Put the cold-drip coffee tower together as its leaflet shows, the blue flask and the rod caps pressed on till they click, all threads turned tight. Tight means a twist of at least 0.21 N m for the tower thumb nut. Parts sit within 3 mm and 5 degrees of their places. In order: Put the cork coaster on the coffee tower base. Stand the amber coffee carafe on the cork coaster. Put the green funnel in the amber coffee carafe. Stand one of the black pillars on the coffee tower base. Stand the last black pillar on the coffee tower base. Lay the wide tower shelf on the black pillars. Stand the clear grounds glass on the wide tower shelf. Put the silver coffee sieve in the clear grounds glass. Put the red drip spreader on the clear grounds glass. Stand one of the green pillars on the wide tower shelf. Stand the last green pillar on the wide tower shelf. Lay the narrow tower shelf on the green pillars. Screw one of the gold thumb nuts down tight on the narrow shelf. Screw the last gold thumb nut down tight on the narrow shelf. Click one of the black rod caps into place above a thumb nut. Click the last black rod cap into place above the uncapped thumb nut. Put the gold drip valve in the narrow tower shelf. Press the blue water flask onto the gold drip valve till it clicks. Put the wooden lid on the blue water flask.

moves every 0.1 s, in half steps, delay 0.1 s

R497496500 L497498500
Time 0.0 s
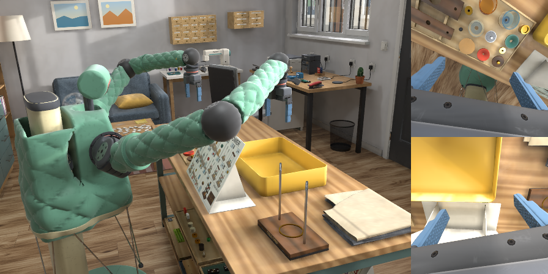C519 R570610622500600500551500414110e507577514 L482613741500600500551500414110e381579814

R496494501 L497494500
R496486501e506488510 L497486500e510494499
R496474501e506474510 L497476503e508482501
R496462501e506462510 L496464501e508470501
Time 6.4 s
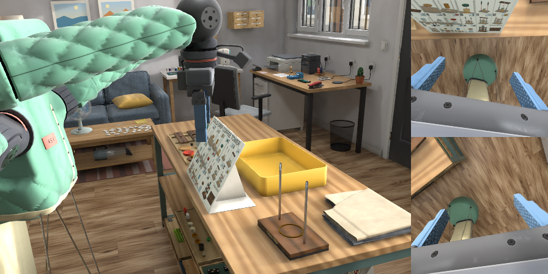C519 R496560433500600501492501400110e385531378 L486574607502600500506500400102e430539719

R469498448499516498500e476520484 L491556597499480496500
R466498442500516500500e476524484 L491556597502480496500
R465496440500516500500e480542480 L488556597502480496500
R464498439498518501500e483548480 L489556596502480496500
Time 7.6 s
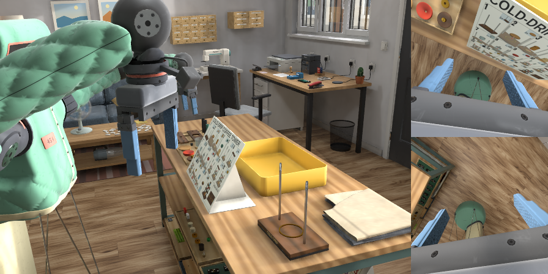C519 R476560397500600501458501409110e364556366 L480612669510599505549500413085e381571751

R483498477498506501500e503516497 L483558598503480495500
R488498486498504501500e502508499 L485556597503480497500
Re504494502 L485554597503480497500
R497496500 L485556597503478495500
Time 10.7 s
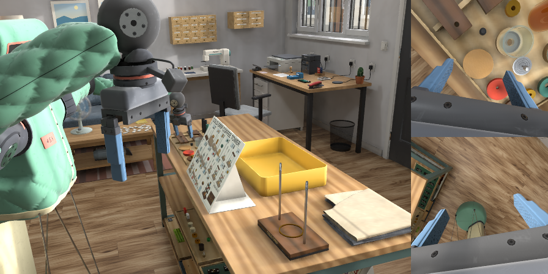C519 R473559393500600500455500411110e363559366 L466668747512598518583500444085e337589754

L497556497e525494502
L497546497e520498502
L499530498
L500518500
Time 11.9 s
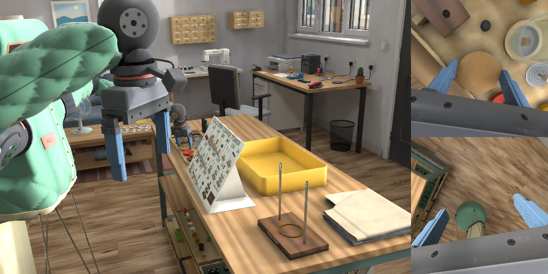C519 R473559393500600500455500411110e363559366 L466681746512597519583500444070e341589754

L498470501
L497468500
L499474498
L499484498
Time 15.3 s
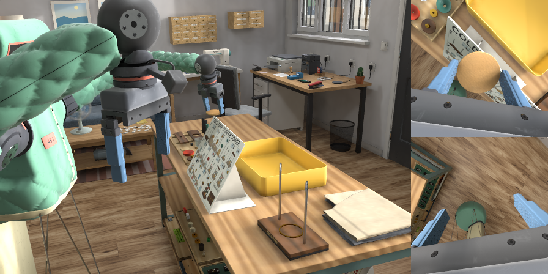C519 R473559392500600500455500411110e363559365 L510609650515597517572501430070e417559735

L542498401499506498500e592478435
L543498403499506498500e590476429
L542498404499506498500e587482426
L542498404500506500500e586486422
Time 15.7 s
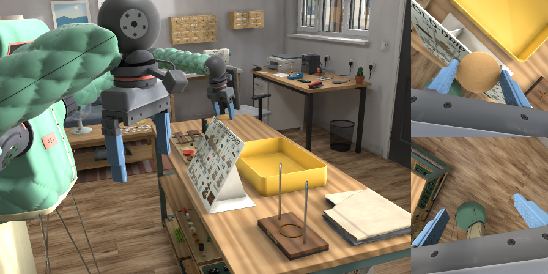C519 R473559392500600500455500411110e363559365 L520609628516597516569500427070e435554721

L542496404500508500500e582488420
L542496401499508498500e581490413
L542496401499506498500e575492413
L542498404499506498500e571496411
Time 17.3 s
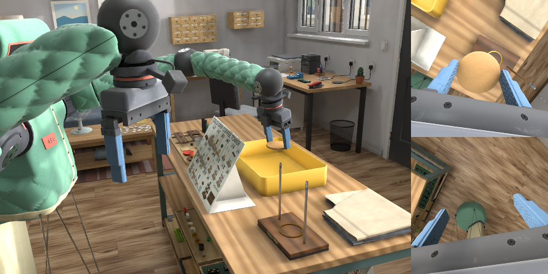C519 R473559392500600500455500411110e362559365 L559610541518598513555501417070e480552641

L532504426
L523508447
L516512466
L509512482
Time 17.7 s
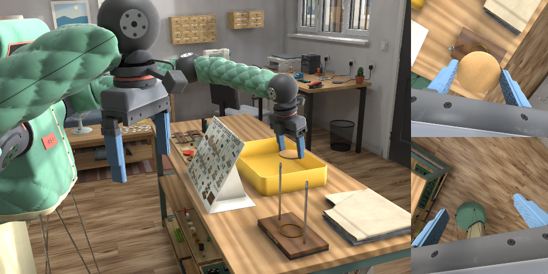C519 R473560392500600500455500411110e363559365 L565613528518598513555501417070e482555627

L505510490
L500504497
L497500500
hold
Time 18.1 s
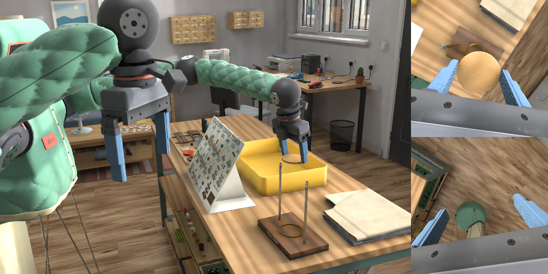C519 R473559392500600500455500411110e362559365 L566614526518598512555500416070e482556624

hold
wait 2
L497498505
L495498507
hold
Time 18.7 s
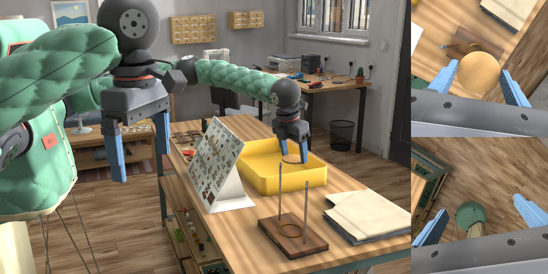C519 R473559392500600500455500411110e362559365 L566615527518598512555500416070e482556625

hold
hold
L498520504502496499500
L498546507500492497500
L499576508500490497500e507540478
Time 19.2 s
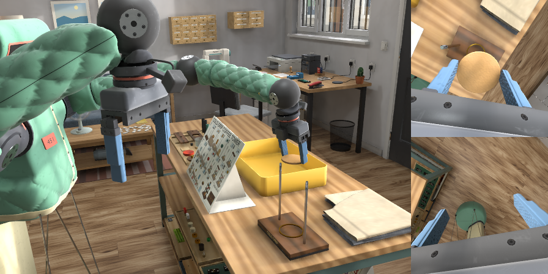C519 R473559392500600500455500411110e362559365 L566618527519597513557500418070e483558625

L502590509500488497500e508550475
L500596506500492497500
L498600504499496498500
L498598504500498500500
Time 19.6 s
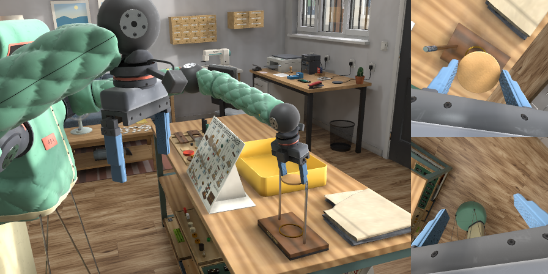C519 R473559392500600500455500411110e363559365 L566638528519597515562500422070e484568624

L495600504
L496596501
L497592503
L497576503
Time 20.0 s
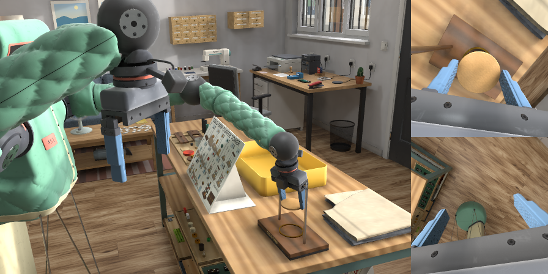C519 R473559392500600500455500411110e363559365 L566660528519597515563500422070e485580622

L498556504
L498536501
L497526503
L497518503
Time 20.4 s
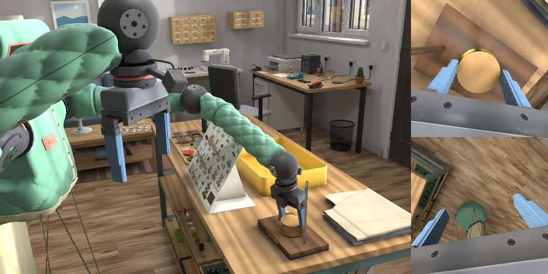C519 R473559392500600500455500411110e363559365 L566672528519597515563500422070e485585621

L498514501
L498506501
hold
hold
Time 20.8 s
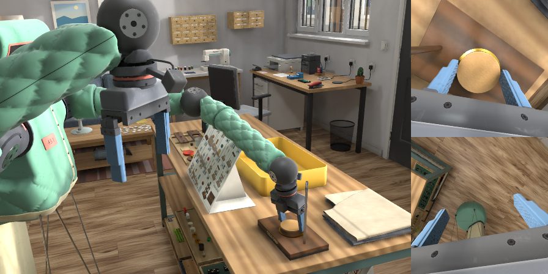C519 R473559392500600500455500411110e363559365 L566675528519597515563500422070e485587621

hold
hold
hold
L497496500
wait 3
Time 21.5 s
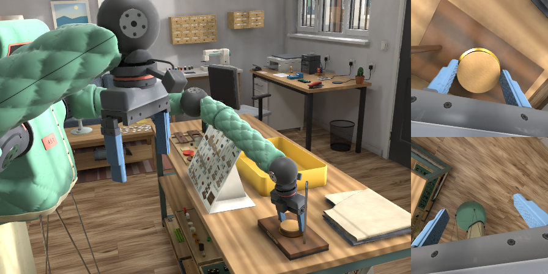C519 R473559392500600500455500411110e363559365 L566675528519597515563500422070e485587621

L498502501
L497510500
L497514500
L498512501
hold
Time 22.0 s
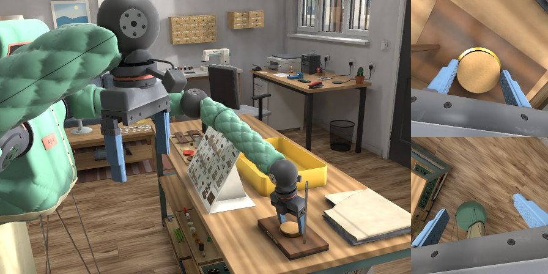C519 R473559392500600500455500411110e363559365 L566678528519597515563500422070e484589620

hold
L497496503
hold
L497496503500500500512
hold
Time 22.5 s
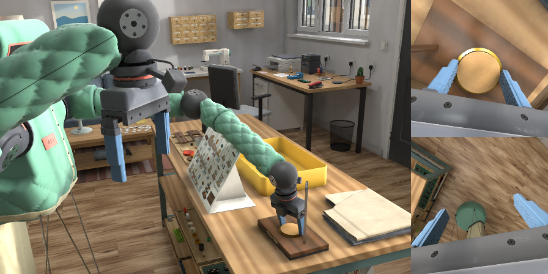C519 R473559392500600500455500411110e363559365 L566678528519597515563500422070e484589620

hold
hold
hold
hold
L498470501
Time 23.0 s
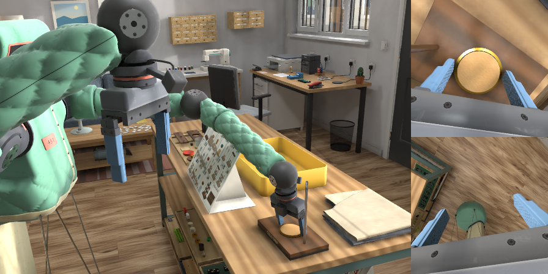C519 R473559392500600500455500411110e363559365 L566678528519597515563500422082e484589620

L498440501
L498410501
L497396503
L497384503
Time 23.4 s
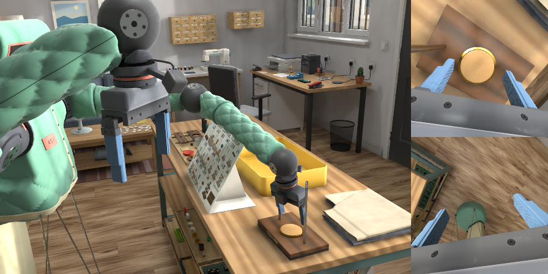C519 R473559392500600500455500411110e362559365 L566661528519597515562500422082e485579622

L498386504
L500384503
L498386501
L497384505
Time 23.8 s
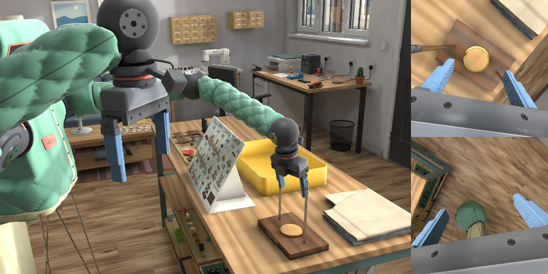C519 R473559392500600500455500411110e363559365 L566637528519597515563500422082e484567624

L493392516e494448492
L486412546e491456526
L479432578500498500494
L475458600
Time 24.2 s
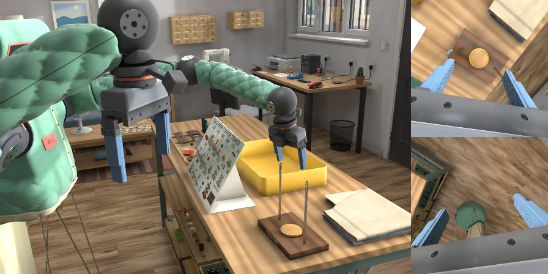C519 R473559392500600500455500411110e363559365 L564618537519597515563500422082e481555634

L473470610498498501500
L471478611497498503500
L471480605498496504500
L470478607498496504500
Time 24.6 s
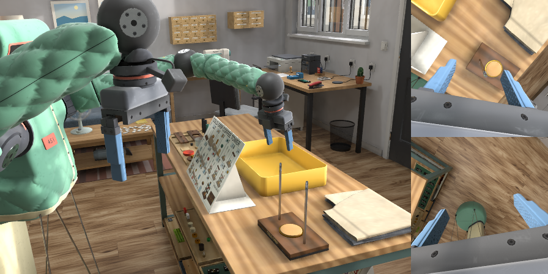C519 R473559393500600500455500411110e362559365 L558613560518597514564499423076e476552657

L468478608498496504500
L470480607498496504500
L471484608497498505500e468502574
L471490611497498505500e464502575
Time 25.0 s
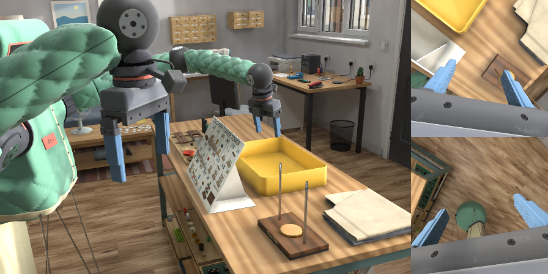C519 R473559392500600500455500411110e362559365 L552609582515598513566500425076e467551678

L470494610497496503500
L470496610497496503500
L469496612498496504500
L471496608498496504500
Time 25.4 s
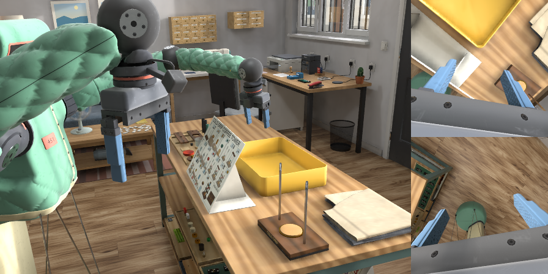C519 R473559393500600500455500411110e362559365 L546609606513599511568499426076e456553697

L470498607498496504500
L470498607498496504500e453510559
L471498608497498503500e448512560
L470496610497498503500e447516558
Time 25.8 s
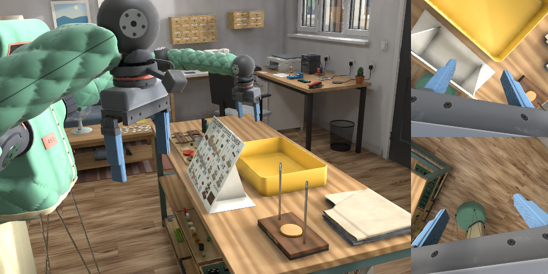C519 R473559392500600500455500411110e362559365 L540609629510599509569499428076e443555713

L469498612498496504500e447520555
L470498610498496504500e448518550
L471500608497496503500e445514547
L471498608497496503500
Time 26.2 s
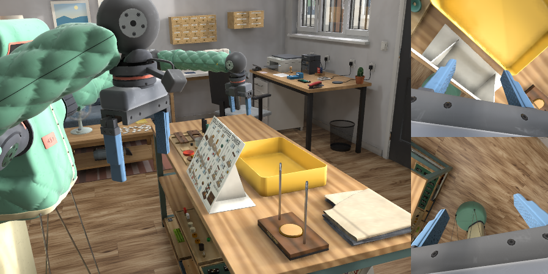C519 R473559393500600500455500411110e362559365 L534609653508599507571500430076e429559727

L470496607497496503500
L468500608498496504500
L470508610498498504500
L475522603497498503500e454518529
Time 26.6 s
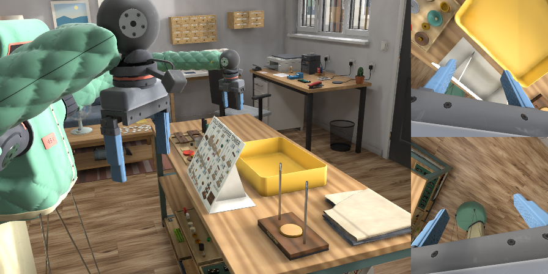C519 R473559392500600500455500411110e362559365 L528610676505600505573500432076e415563736

L475538603497496503500e455522528
L474548596e460526524
L472558594498498501500e463528521
L474558590497496503500e467526517
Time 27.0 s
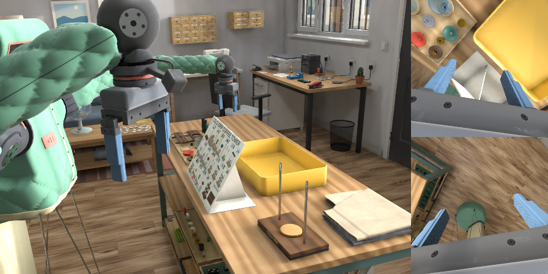C519 R473559393500600500455500411110e362559365 L522620697504600504574500433076e403569743

L475558592e465526517
L474558590498498501500e468524514
L473558591498498501500e469522513
L475556592498496501500e477518509
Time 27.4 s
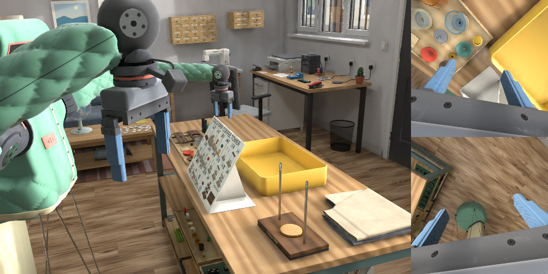C519 R473559393500600500455500411110e363559365 L517633717502600502576500435076e393574747

L476556589497496503500e478518508
L473560591e480516507
L474558590
L476556589
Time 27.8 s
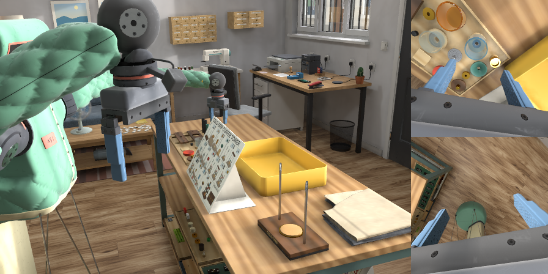C519 R473559393500600500455500411110e363559365 L512647736500600500577500436076e386578750

L476554586
L480550575
L482546562
L488534542
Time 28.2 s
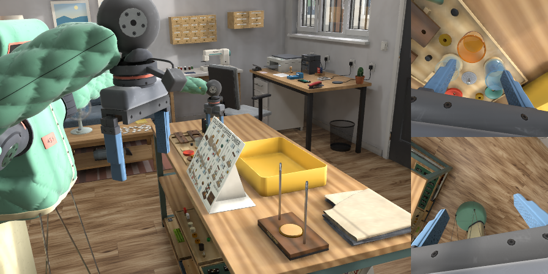C519 R473559393500600500455500411110e363559365 L508658753500600500577500436076e383581751

L492522525
hold
L497498500
L499496498
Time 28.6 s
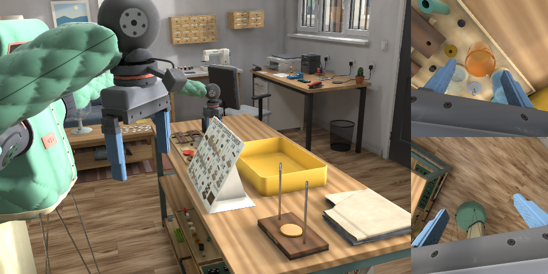C519 R473559393500600500455500411110e363559365 L507662756501600500577500436076e382581751

hold
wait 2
L499496496
hold
hold
